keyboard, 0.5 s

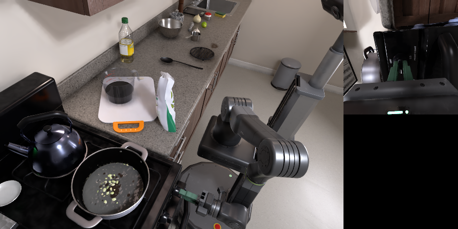R 108 833 416, -92 0 39, 1 100 3, 11. Camera 1685, 6 69 72, 100 -8 0

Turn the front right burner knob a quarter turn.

> d7 s2 z19
